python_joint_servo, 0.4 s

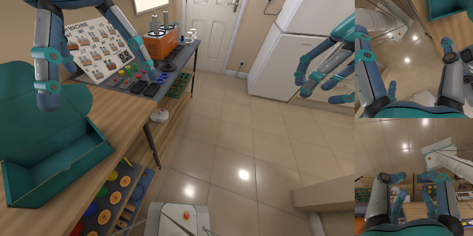R joints 49 60 -50 124 76 -97 -46, 361 -252 1087, 0 0 -100, -42 91 0, 46, tips 0 -29 123, 29 0 123, 0 30 123, -30 0 123. L joints 68 43 -61 126 83 -98 -4, 328 127 1128, 0 -2 -100, 13 99 -1, 126, tips 0 73 123, 96 0 108, 0 -72 123, -96 0 108. Torso joints 630. Base. Head 4 49. Camera 152 5 1221, 65 4 -76, 7 -100 0
right.servo_j([0.856, 1.039, -0.874, 2.170, 1.335, -1.700, -0.798])
right.gripper.move(0.046)
right.move_thumb(0.000, -0.029, 0.123)
right.move_index(0.029, 0.000, 0.123)
right.move_middle(0.000, 0.030, 0.123)
right.move_ring(-0.030, 0.000, 0.123)
left.servo_j([1.183, 0.754, -1.069, 2.198, 1.440, -1.714, -0.075])
left.gripper.move(0.126)
left.move_thumb(0.000, 0.073, 0.123)
left.move_index(0.096, 0.000, 0.108)
left.move_middle(0.000, -0.072, 0.123)
left.move_ring(-0.096, 0.000, 0.108)
torso.move(0.630)
base.move(0.000, 0.000, 0.000)
head.move(0.067, 0.859)

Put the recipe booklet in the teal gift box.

right.servo_j([0.857, 1.037, -0.875, 2.167, 1.334, -1.700, -0.799])
right.move_index(0.030, 0.000, 0.123)
left.servo_j([1.183, 0.752, -1.070, 2.193, 1.440, -1.714, -0.078])
left.move_thumb(0.000, 0.072, 0.123)
left.move_middle(0.000, -0.073, 0.123)
left.move_ring(-0.096, 0.000, 0.109)
base.move(-0.021, -0.008, 0.152)
head.move(0.069, 0.856)
